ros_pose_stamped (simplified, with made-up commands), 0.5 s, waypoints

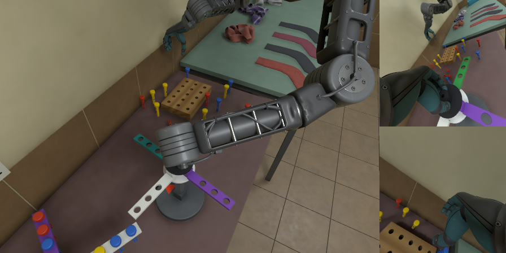R 282 -210 248, 0 0 -100, 57 -82 0, 60, tips 15 9 124, 21 84 125, 4 84 125, -12 85 122. L 509 323 248, 0 0 -100, 28 96 0, 25, tips 15 -26 124, 24 -66 126, 6 -67 125, -10 -42 56. Base. Camera 661 676 797, -31 -60 -74, -90 45 2
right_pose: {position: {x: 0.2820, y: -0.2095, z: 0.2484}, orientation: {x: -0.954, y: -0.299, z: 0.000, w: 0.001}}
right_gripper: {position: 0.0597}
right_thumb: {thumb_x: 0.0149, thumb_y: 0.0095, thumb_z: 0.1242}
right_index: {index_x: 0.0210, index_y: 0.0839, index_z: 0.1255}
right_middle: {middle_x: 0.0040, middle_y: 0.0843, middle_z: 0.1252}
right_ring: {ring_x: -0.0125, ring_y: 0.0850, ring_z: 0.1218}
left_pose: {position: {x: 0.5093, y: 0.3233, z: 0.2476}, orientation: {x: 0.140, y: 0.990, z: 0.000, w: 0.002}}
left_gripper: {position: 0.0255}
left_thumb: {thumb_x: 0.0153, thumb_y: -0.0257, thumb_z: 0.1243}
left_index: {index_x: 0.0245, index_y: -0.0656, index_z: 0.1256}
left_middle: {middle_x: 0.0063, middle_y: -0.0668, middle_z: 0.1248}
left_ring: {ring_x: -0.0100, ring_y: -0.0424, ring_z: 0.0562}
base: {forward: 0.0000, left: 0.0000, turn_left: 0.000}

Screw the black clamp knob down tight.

right_pose: {position: {x: 0.2819, y: -0.2096, z: 0.2485}, orientation: {x: -0.954, y: -0.299, z: 0.000, w: 0.002}}
right_thumb: {thumb_x: 0.0155, thumb_y: 0.0091, thumb_z: 0.1243}
right_index: {index_x: 0.0210, index_y: 0.0838, index_z: 0.1254}
right_middle: {middle_x: 0.0040, middle_y: 0.0848, middle_z: 0.1249}
right_ring: {ring_x: -0.0125, ring_y: 0.0848, ring_z: 0.1218}
left_pose: {position: {x: 0.5098, y: 0.3223, z: 0.2488}, orientation: {x: 0.463, y: 0.886, z: 0.003, w: -0.002}}
left_gripper: {position: 0.0106}
left_thumb: {thumb_x: 0.0163, thumb_y: -0.0448, thumb_z: 0.1192}
left_index: {index_x: 0.0230, index_y: -0.0553, index_z: 0.1228}
left_middle: {middle_x: 0.0058, middle_y: -0.0596, middle_z: 0.1221}
left_ring: {ring_x: -0.0100, ring_y: -0.0424, ring_z: 0.0561}
